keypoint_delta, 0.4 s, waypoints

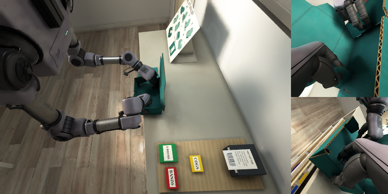R -51 720 393, 34 94 -7, -4 9 100, 36, tips 15 21 124, 23 73 125, 5 73 125, -11 40 66, -27 37 59. L -3 720 563, 45 89 -5, -60 35 72, 0, tips 10 -38 122, 21 -49 124, 5 -45 63, -12 -43 56, -28 -40 51. Base. Camera 1559, -7 83 55, 100 8 0

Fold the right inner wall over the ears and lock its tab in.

R499500501502501515503498486t501508498i500498500m500501500r500500499l500500500 L504509494512494490515490495t512472487i498525484m500501501r500501500l500500500 B500500500
